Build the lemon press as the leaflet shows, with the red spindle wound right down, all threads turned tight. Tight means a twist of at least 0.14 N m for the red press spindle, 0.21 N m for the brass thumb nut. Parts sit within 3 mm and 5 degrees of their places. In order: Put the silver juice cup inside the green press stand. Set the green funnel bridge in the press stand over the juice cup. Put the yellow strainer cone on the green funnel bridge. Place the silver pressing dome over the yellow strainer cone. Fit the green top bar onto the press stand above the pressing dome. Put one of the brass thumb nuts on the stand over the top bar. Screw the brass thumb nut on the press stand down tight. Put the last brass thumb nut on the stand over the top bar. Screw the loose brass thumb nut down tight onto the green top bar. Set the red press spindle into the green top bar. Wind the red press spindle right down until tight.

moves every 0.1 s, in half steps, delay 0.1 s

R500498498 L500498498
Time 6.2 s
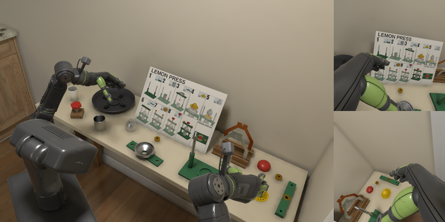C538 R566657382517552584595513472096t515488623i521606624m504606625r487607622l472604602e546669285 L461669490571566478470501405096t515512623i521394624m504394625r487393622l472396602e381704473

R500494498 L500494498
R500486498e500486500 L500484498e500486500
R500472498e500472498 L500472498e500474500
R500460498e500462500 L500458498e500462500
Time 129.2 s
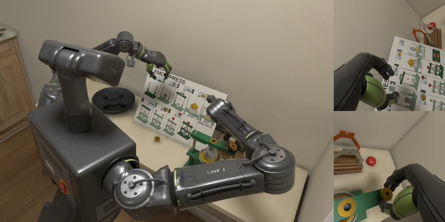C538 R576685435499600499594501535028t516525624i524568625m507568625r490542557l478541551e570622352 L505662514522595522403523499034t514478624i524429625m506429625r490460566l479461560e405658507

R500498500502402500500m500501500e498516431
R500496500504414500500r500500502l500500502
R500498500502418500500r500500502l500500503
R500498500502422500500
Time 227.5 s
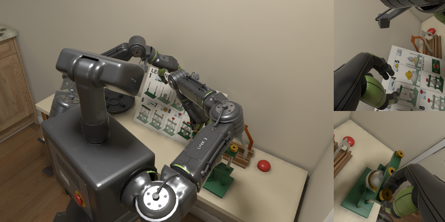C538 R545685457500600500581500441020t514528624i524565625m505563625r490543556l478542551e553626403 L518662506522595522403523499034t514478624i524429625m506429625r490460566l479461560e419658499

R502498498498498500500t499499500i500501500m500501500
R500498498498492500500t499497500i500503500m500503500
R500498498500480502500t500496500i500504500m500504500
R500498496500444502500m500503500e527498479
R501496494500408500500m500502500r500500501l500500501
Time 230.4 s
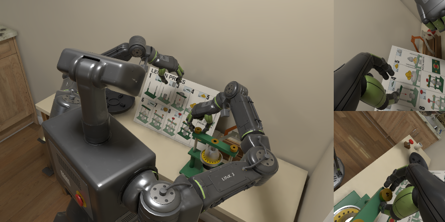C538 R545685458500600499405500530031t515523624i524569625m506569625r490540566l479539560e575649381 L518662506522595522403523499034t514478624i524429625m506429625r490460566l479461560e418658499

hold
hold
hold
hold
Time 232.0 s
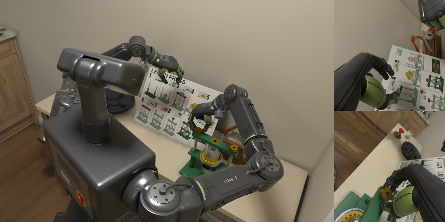C538 R546685457501600499417501556021t515529624i524566625m507564625r491540562l480539556e578649374 L518662506522595522403523499034t514478624i524429625m506429625r490460566l479461560e418658499

R500498496500592502500i498492498r500500497l500500498
R500498498500588500500
R500498496500588500500t503516496r499501497l500501498
R500498496502590500500e494484515
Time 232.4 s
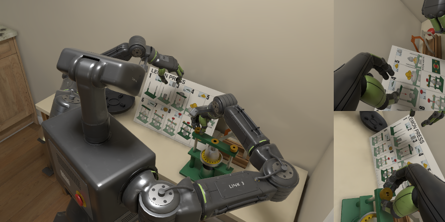C538 R546685457501600498471502596021t514529624i524566625m506564625r491540559l479540553e582643365 L518662506522595522403523499034t514478624i524429625m506429625r490460566l479461560e418658499

R500498498500594500500
R500498498500600500500t502516495i499491498r500501499l500501499
R500498498502604500500
R500498498502608500500e458486582
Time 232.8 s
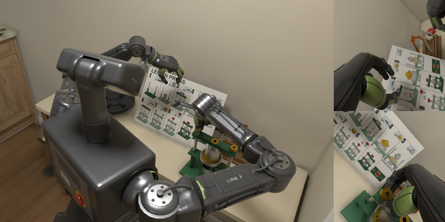C538 R545685457500600498539502592021t515529624i524566625m506563625r490541557l479541552e579640371 L518662506522595522403523499034t514478624i524429625m506429625r490460566l479461560e418658499

R500498498500608500500r500502499
R498498498498608500500e442464584
R498500498498608500500e430430578
R500498498500608498500e425426570
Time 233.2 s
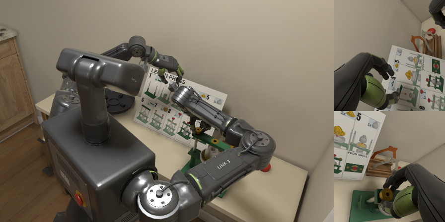C538 R545685457499600499592501538020t514528624i524564625m506563625r490543556l478541551e570636387 L518662506522595522403523499034t514478624i524429625m506429625r490460566l479461560e418658499

R500498498500610498500e430466562
R500498498500610500500e437498557
R500498496500606502500t505518495i498493498e440496549
R500498496500574502500
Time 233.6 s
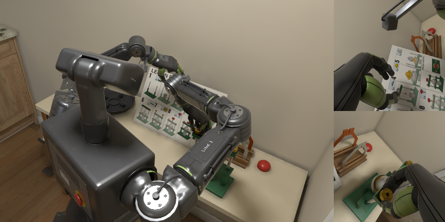C538 R545685457501600499592499461020t513528624i524564625m506563625r490543556l478541551e556627401 L517662506522595522403523499034t514478624i524429625m506429625r490460566l479461560e418658499

Re480494512
hold
hold
Rt503515496i499494498m500495498
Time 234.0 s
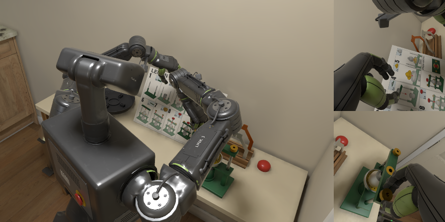C538 R545685457501600499575499434021t514528624i523565625m506563625r490543556l478541551e551625404 L518662506522595522403523499034t514478624i524429625m506429625r490460566l479461560e418658499

Rt501506498i500497499m500498499
R502498496500494502500t500499500i500501500m500501500
R502498496500480502500t500497500i500503500m500503500
R500498496502442500500t500496500i500505500m500505500e529502479
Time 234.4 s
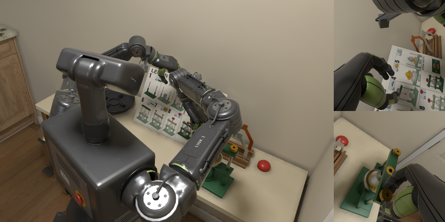C538 R545685457500600499576499435023t514526624i524565625m505563625r490543556l478541551e551625404 L518662506522595522403523499034t514478624i524429625m506429625r490460566l479461560e418658499

R500498498502404500500i500504500
R500500496500386500500e549470445
R500498496498382500500t500501500m500502500r500498504l500499502
R498498496498382500500r500499503l500498505
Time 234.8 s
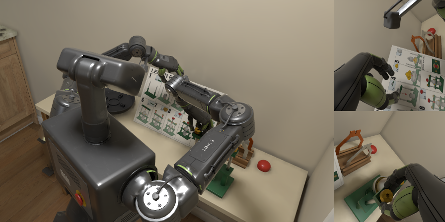C538 R546685457501600500599499489031t514523624i524570625m505568625r490543556l478541551e559622396 L518662506522595522403523499034t514478624i524429625m506429625r490460566l479461560e418658499

R498498498500382500500m501501500r500497504
R500498498500382502500r500499506
R500498498500384502500r500499505l501500502e557522412
R500498498500394502500
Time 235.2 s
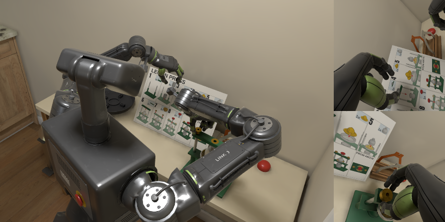C538 R546686457501600499572500570031t514524624i524570625m506569625r490540561l478539556e572622379 L518662506522595522403523499034t514478624i524429625m506429625r490460566l479461560e418658499

R500498498500406502500r500500502l500500502
R500498498500414502500l500500502
R500498500502418502500e515526472
R500498500502422502500r500500501
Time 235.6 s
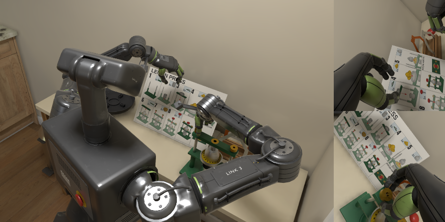C538 R545685457501600499507501600031t514524624i524570625m506569625r490540565l478539558e580627366 L518662506522595522403523499034t514478624i524429625m506429625r490460566l479461560e418658499

R502498500500424500500
R500498498500420500500e504582519
R498498498500416500500e494606537 Le504502500
R502500496500408500500e477600558
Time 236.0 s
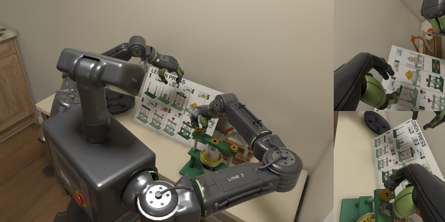C538 R545685458500600499452501588031t514524624i524570625m506569625r490540566l478539559e581637366 L518662506522595522403523499034t514478624i524429625m506429625r490460566l479461560e418658499

R498502496500394498500
R496496498502406500500
R496498498500448500500
hold
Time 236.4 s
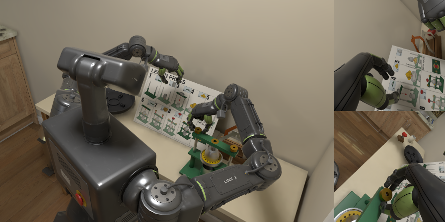C538 R545685458500600500407500536031t514524624i524570625m506569625r490540566l478539559e575650379 L518662506522595522403523499034t514478624i524429625m506429625r490460566l479461560e418658499

hold
hold
hold
Rt501505500i500496500m500495500
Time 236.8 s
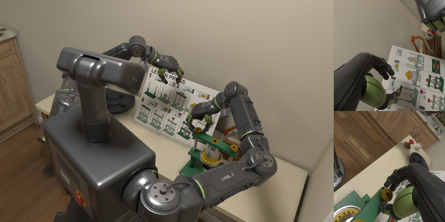C538 R545685457500600499405500530031t514524624i524570625m506569625r490540566l478539559e574650381 L518662506522595522403523499034t514478624i524429625m506429625r490460566l479461560e418658499

Rt501503500i500498500m500499500
Rt502515497i499493499m500493498r500500498l501500499
Rt500499500i500495500m500495500r499500500l500500501
Ri500501500
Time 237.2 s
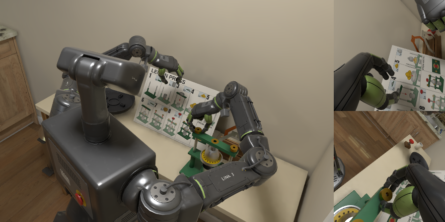C538 R545685458500600499405500530024t515527624i524567625m506566625r490540566l479539559e574650381 L518662506522595522403523499034t514478624i524429625m506429625r490460566l479461560e418658499

Rt501512497i499495498m500497498r500501500l500499500
Rt503529490i498488496m499491495r500500497l501500497
Rt504533487i498485495m499489494
R498496496502504500500t503528490i499487496m499490496r500500497
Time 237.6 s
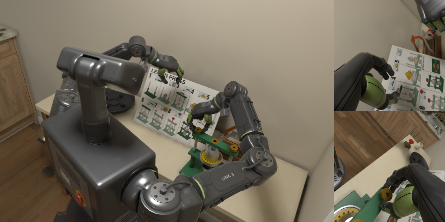C538 R545685458500600499405500530021t515528624i523566625m506564624r490540565l479539558e574650381 L518662506522595522403523499034t514478624i524429625m506429625r490460566l479461560e418658499

R498498498502542500500t503528490i498486496m500489496r500500497l501501498
R498498498500584498500t504529489i498485496m500488495l501501498
R498498498500600500500t504531487i498485495m500488495r500500497l500500498e532484433
R498498498502598500500t504532486i498484494m499487494r500500497l500500498
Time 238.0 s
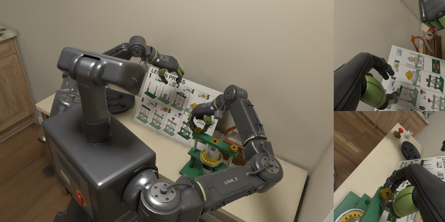C538 R545685457501600499418501557020t515529624i524565625m506564624r490540561l479540555e578650374 L518662506522595522403523499034t514478624i524429625m506429625r490460566l479461560e418658499

R498498498502594500500t505535484i497483494m499485493l500500498
R498498498502590502500t506538482i496482493m499484492r500501497l500501498e506482481 Le504502500
R500498500500588502500l500501498
R500498500500592500500
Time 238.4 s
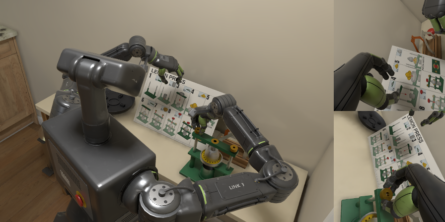C538 R545686457501600499473501596019t514530624i524565625m506563624r490540558l479540553e582645365 L518662506522595522403523499034t514478624i524429625m506429625r490460566l479461560e418658499

R500498500500596500500i498481493m500484493r500501499l500501499
R500498500500600500500
R500498500500610500500
R500496500500606498500r499502499
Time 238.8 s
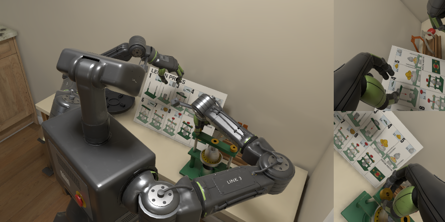C538 R545686457500600499540501591019t514530624i524565625m506563624r490541556l478542551e579642371 L518662506522595522403523499034t514478624i524429625m506429625r490460566l479461560e418658499

R502496500500568498500
R502496498
Rt511538482m499483492
R504496497498502500500
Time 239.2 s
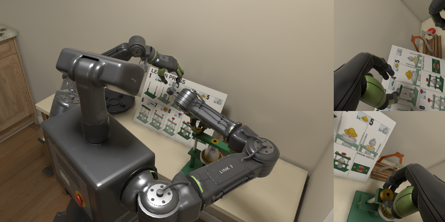C538 R545686457500600500579500561019t510530624i524563625m506564625r489543556l478542551e574641382 L517662506522595522403523499034t514478624i524429625m506429625r490460566l479461560e418658499

R502496498498510500500
R502498500498538500500e478480532
R500498500498558500500e467458544
R502496500498544498500t512538482m500486493
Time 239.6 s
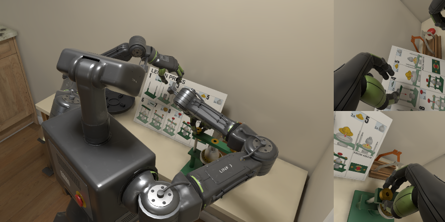C538 R545686457500600499585500552018t511530624i525564625m505562624r489543556l478542551e572640385 L518662506522595522403523499034t514478624i524429625m506429625r490460566l479461560e418658499

hold
hold
R502496498500508500500t516537482e495492505
R502496498500532500500e477470523
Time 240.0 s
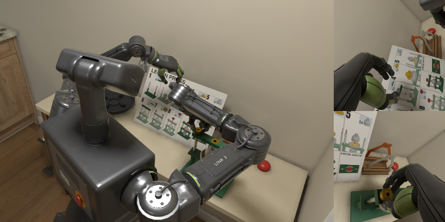C538 R545686457501600499593499536017t509530623i525563625m504562624r489543556l478542551e569636389 L518662506522595522403523499034t514478624i524429625m506429625r490460566l479461560e419658499

R502496500498554500500e461458538
R502496500498542500500e468466528
R502494500500520500500
Rt517537482i496482493
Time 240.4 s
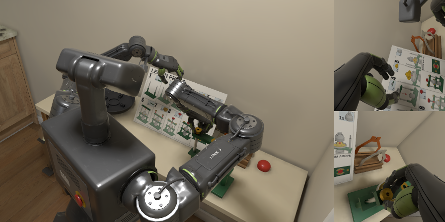C538 R545686457501600499599499511017t509531623i525563625m504562624r489543556l478542551e564629393 L518662506522595522403523499034t514478624i524429625m506429625r490460566l479461560e418658499

hold
R502496500498506500500
R502496500498524500500t519537482e480486518
R502494500498542500500e467474526
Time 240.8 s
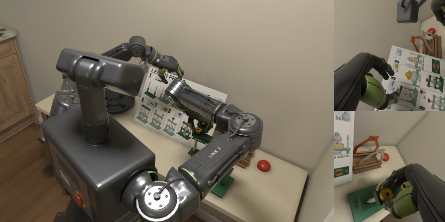C538 R545686457501600499600499508017t509530623i525563625m504562624r489543556l478542551e564629394 L518662506522595522403523499034t514478624i524429625m506429625r490460566l479461560e419658499

R502494500500534500500
hold
Rt521537482i495481493
hold
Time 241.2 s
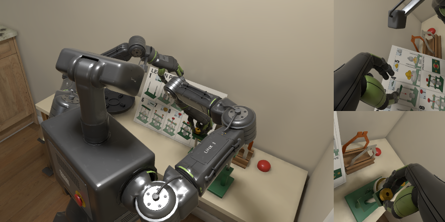C538 R545685457501600499599499489017t509531623i525563625m504562624r489543556l478542551e560626397 L518662506522595522403523499034t514478624i524429625m506429625r490460566l479461560e418658499

Rt515528489i497485495m501490496
Rt506510498i500494499m500497499
Rt500499500i501500500m500501500
Rt500497500i501503500m499503500
